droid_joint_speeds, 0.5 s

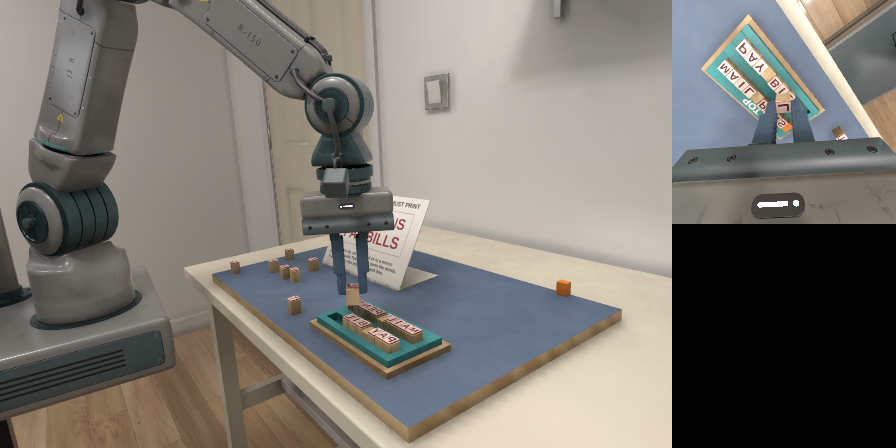R joints 52 23 6 110 -3 48 -104, 375 -342 97, 0 0 -100, -86 52 0, 16. Torso joints 421. Base. Camera 109 -812 299, 46 86 -22, 87 -48 -7

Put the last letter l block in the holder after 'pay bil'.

[0.13, -0.04, 0.23, 0.18, -0.10, -0.12, -0.88, 1.00, 0.000, 0.000, 0.000, 0.000]
